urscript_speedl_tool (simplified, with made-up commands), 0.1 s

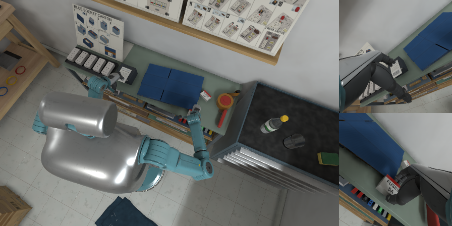R 157 1196 424, 0 100 0, 39 0 92, 40, tips 15 19 124, 21 74 125, 4 74 125. L -320 997 537, 0 100 0, -27 0 -96, 96, tips 15 12 123, 21 -106 124, 4 -106 125. Base. Camera 2072, -1 94 34, 100 1 0

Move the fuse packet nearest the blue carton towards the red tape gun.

right: speedl(in_tool([-0.045, 0.058, -0.082, 0.00, 0.00, 0.00]), a=5)
right: rq_move(188)
right: set_thumb([0.000, 0.000, 0.000])
right: set_index([0.000, 0.000, 0.000])
right: set_middle([0.000, 0.000, 0.000])
left: speedl(in_tool([0.000, 0.000, 0.000, 0.00, 0.00, 0.00]), a=5)
left: rq_move(0)
left: set_thumb([0.000, 0.000, 0.000])
left: set_index([0.000, 0.000, 0.000])
left: set_middle([0.000, 0.000, 0.000])
set_base([0.000, 0.000, 0.00])
